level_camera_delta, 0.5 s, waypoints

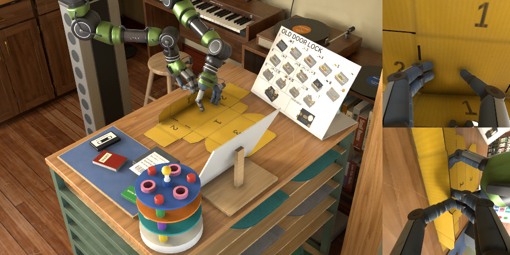R -39 1094 1706, 52 67 -53, 46 -74 -48, 0, tips 0 8 134, 12 18 147, -12 18 147. L 28 1140 1673, 0 100 -1, -72 -1 -69, 50, tips 0 36 146, 12 -33 146, -12 -31 146. Base. Camera 1160, -2 60 80, 100 4 0

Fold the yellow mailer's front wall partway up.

R476458524505500506523t500468514i500499500m500497499 L497516506502500501501t500499500i500500501m500494502 B500501500
